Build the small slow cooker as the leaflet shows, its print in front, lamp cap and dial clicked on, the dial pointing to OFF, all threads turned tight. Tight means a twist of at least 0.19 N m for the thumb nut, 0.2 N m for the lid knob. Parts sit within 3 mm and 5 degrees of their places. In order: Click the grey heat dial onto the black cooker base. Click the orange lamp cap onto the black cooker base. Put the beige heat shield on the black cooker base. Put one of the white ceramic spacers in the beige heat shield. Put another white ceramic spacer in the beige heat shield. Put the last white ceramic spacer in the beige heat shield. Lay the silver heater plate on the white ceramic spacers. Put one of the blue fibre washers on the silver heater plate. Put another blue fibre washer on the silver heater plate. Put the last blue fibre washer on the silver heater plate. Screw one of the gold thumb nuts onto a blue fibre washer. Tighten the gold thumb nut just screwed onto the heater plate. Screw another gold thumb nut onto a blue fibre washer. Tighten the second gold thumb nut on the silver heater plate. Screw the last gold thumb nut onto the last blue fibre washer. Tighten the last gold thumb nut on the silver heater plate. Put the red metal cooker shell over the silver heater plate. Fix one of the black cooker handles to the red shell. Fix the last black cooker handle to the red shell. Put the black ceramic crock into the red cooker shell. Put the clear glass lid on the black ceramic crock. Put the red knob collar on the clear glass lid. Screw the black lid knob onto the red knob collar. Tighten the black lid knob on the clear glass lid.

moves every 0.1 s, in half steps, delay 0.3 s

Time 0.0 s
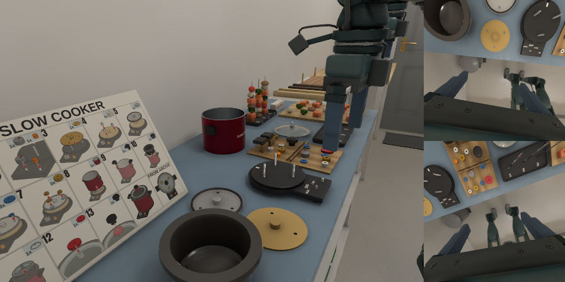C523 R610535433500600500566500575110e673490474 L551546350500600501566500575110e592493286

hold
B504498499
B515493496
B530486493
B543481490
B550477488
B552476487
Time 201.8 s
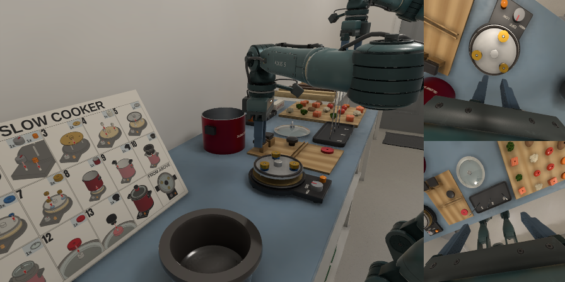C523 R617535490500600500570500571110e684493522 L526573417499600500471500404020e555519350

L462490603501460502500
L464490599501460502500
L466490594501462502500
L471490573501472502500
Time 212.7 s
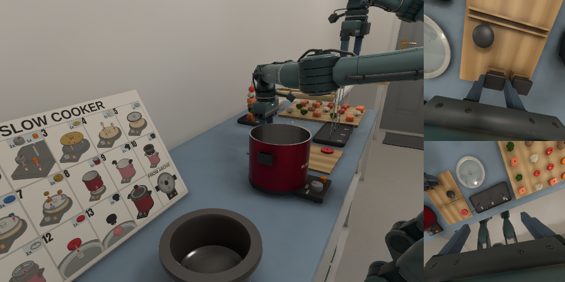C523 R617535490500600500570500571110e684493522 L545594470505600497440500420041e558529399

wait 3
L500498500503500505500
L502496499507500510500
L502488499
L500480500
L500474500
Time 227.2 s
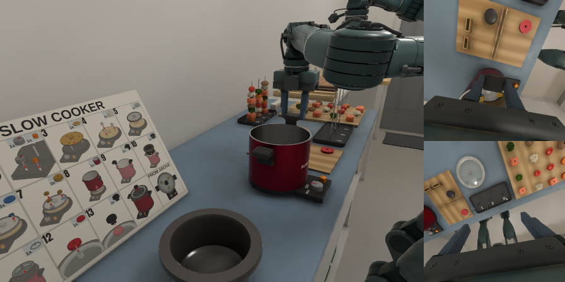C523 R617535490500600500570500571110e684493522 L555565430501600501582500443041e554516355

L500510500
hold
hold
hold
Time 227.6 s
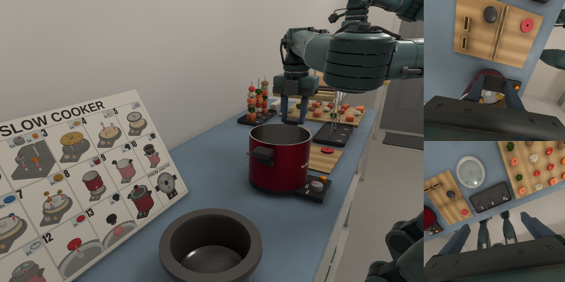C523 R617535490500600500570500571110e684493522 L555567430501600500582500443041e554517355

L500508500
L500516500
L500520500500502500500
L500518500
L500512500
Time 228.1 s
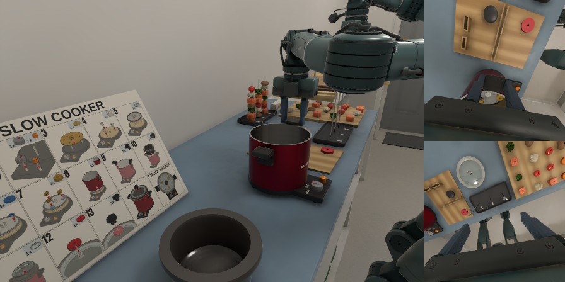C523 R617535490500600500570500571110e684493522 L555569430501600501582500443041e554518354

hold
hold
L500502500500500500510
L500502500500500500508
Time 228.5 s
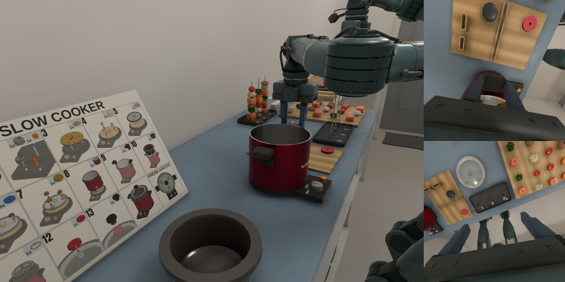C523 R617535490499600500570500571110e684493522 L555571430500600501582500442041e554518354

hold
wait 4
L500480500
L499456498
L493426485
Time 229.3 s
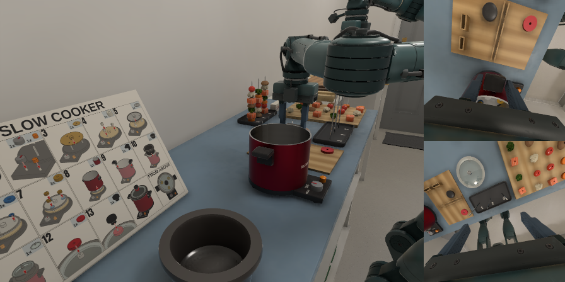C523 R617535490500600500570500571110e684493522 L555572430500600501582500442049e554519354

L486410464
L473426429502498499500
L462456401502498499490
R499500498 L455492384500498500500
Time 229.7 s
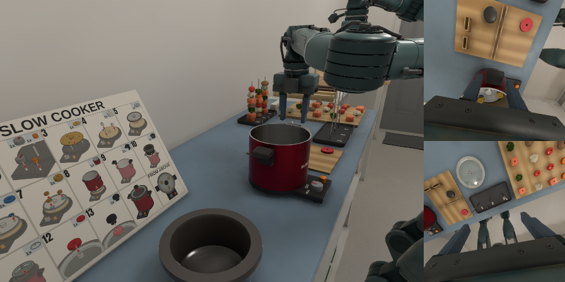C523 R617535490500600500570500571110e684493522 L554560428500600501582500442049e555515352

L454516382499498498500
L454532382499498498500
L453536383
L453536383498498501500
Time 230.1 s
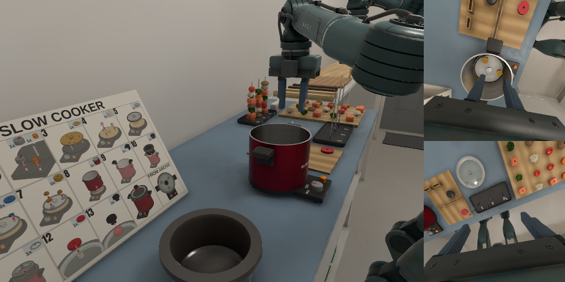C523 R617535490500600500570500571110e684493522 L545553407500600501582501443039e563516332

L454536385
L454536385500498500500
Re500500500 L454538382500496500500e548508457
L454536382
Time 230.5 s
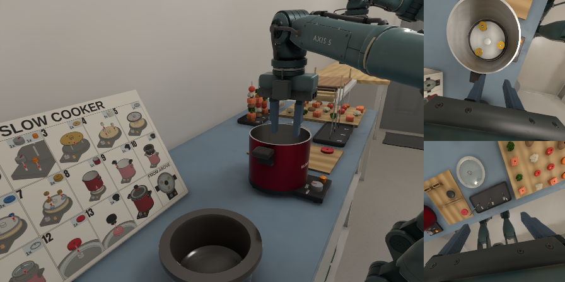C523 R617535490499600500570500571110e684493522 L534561379500600501583500444039e575518317

L454536385498498501500
L454536385498498501500
L454536385
L456534388498498501500
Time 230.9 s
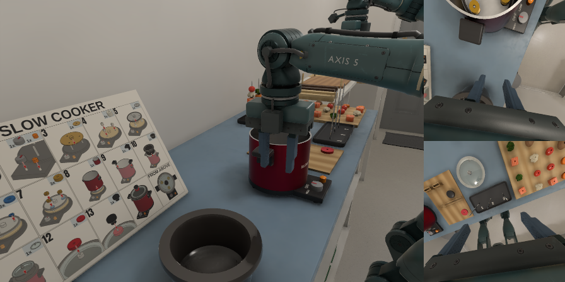C523 R617535490499600500570500571110e684493522 L525568357500600501584500446039e584518309

L460532397498498501500
L470524424
Re500500500 L478514452e493508504
L489506479
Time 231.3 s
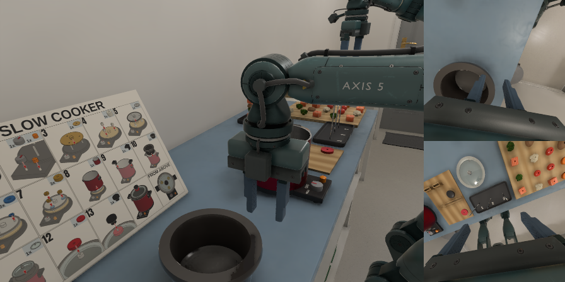C523 R617535490499600500570500571110e684493522 L514576331501600500585500447039e586518308

hold
hold
L499500503500498500500
hold
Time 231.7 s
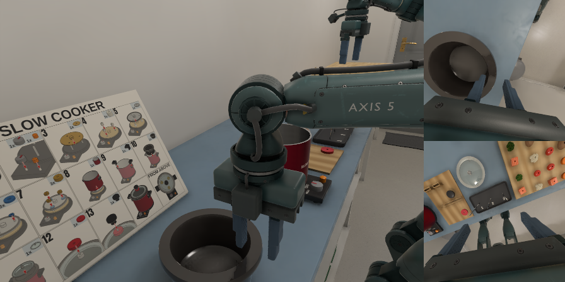C523 R617535490500600500570500571110e684493522 L511578324500600500585500447039e585519308

L500500500
L499502498
L494510499499500503500
L491520497
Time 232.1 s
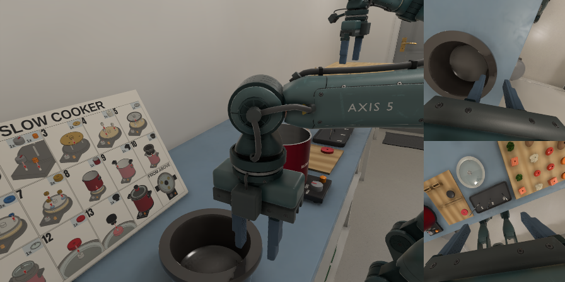C523 R617535490500600500570500571110e684493522 L511578324500600500585500448039e585519308

L493530497
L497538499
L498534501
L500526500
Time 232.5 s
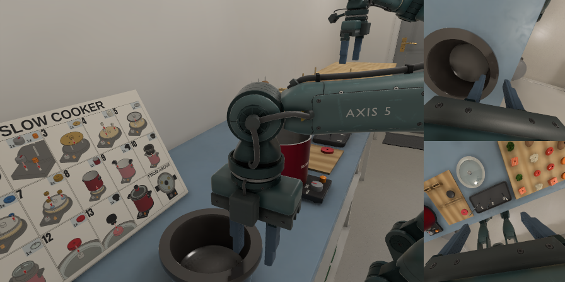C523 R617535490500600500570500571110e684493522 L510582324499600500585501448039e584519309

L502514499
hold
L500500500
L500500500500500500461
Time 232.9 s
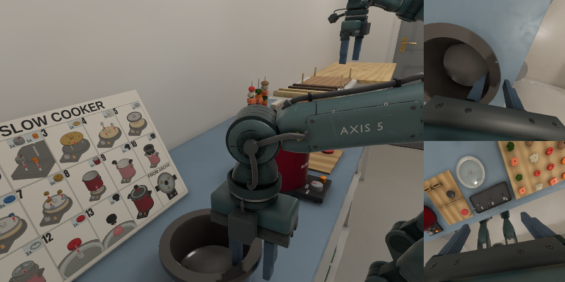C523 R617535490500600500570500571110e684493522 L510588324499600500585501448039e583519310

hold
hold
hold
hold
hold
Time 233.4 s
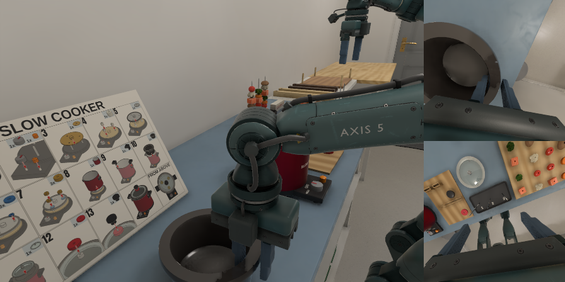C523 R617535490500600500570500571110e684493522 L510588324499600500585501448022e583519310

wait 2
L500482500
L500460500
L497422507
L500390512
L508374519
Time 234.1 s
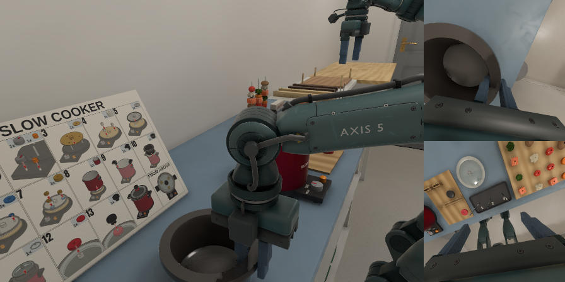C523 R617535490500600500570500571110e684493522 L510586323501600499585499448022e583519310

L514374529
L521382546502502503500
L528394565e491504504
L541424585504504502500e493504504
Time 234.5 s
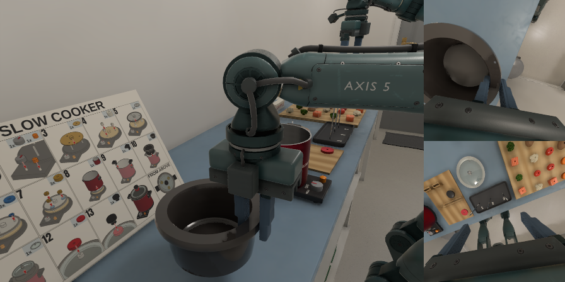C523 R617535490500600500570500571110e684493522 L512562327501600499586499448022e584518309

L549452602e497502502
L556474612501504502500e493502504
L556488616e489500509
L559496617e482498512
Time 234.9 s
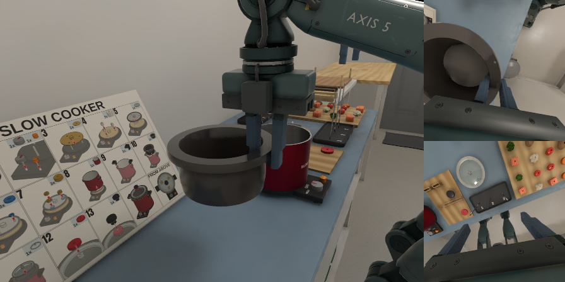C523 R617535490500600500570500571110e684492522 L519547340501600499585499447022e582518310

L559496617504504502500e477498520
L558494615
L558494615
L559494617504502502500
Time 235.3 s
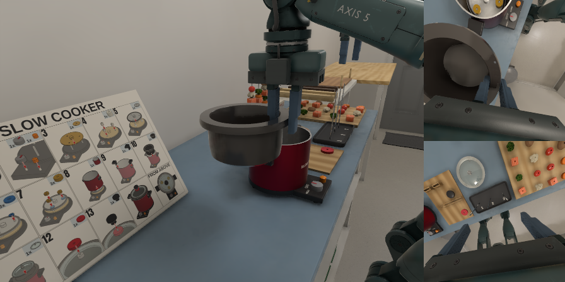C523 R617535490500600500570500571110e684493522 L531545364501600498584498446022e578517314

L559494617504504502500
L555496610
L549498597502502503500e458488563
L536502570e471488547
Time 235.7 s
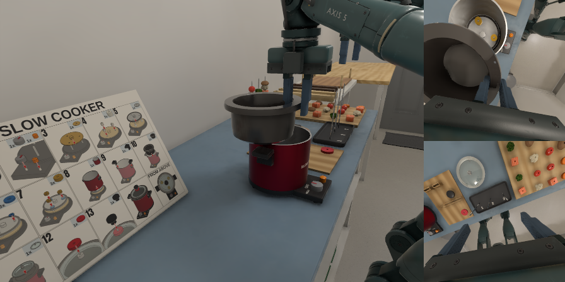C523 R617535490500600500570500571110e684493522 L544545387501600499583499444022e569516324

L521506544
L509506518
hold
hold
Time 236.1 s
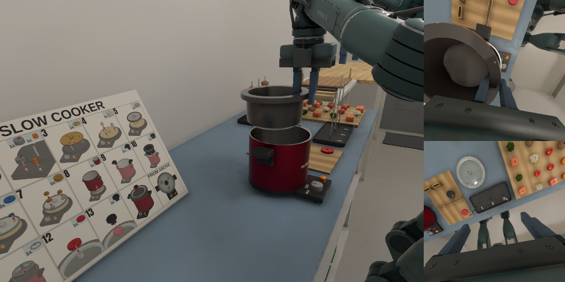C523 R617535490500600500570500571110e684492522 L553546405501600499582499443022e562514335

L500494500
hold
L498494501503502505500
L501496494
L505498485503500505500
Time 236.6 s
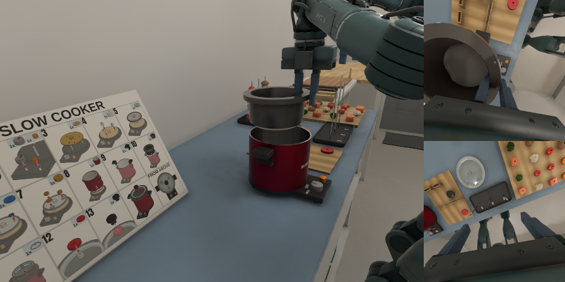C523 R617535490500600500570500571110e684492522 L554547406501600499582499443022e561515335

L507502474
L509506466505500504500
L508514468505500504500
L505522482
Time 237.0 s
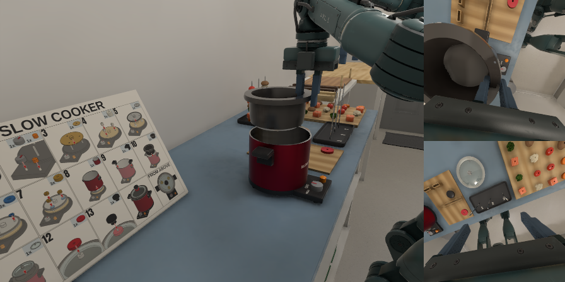C523 R617535490500600500570500571110e684492522 L554548403500600500582500443022e563515332

L501532494
L500540500
L500548500
L500556500
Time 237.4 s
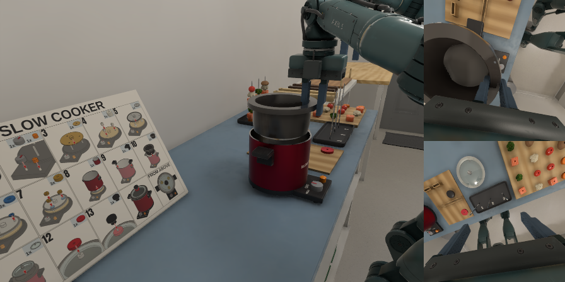C523 R617535490500600500570500571110e684493522 L555554399499600501582502443022e567516326

L498552501
L500542500
L501526502
L501516502
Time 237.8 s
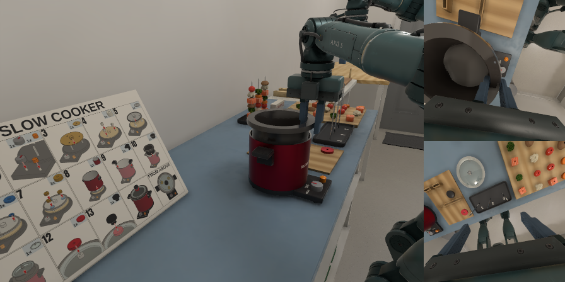C523 R617535490500600500570500571110e684493522 L555565399499600501582501443022e569518324

L498506501
L500502500
hold
hold
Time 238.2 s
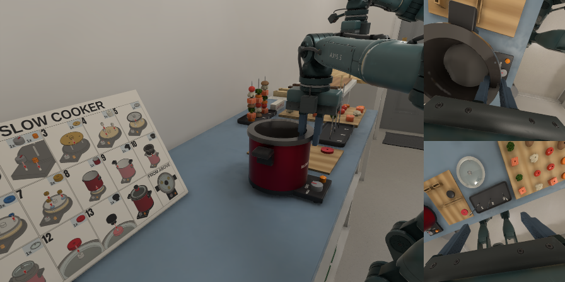C523 R617535490499600500570500571110e684492522 L555570399499600502582502443022e569518324

L500506500500500500517
hold
hold
L500500500
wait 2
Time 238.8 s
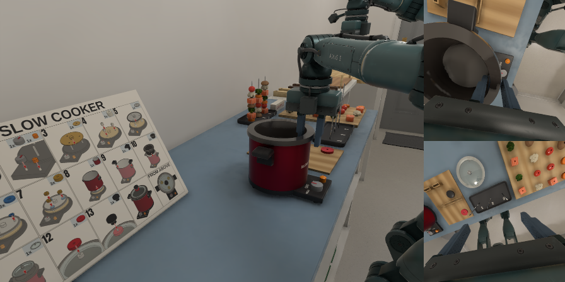C523 R617535490500600500570500571110e684493522 L555571399499600501582501443038e569518324

R514500515 L500482500
R529500529 L501460502
R535500535 L503430515
R530500531 L506416532
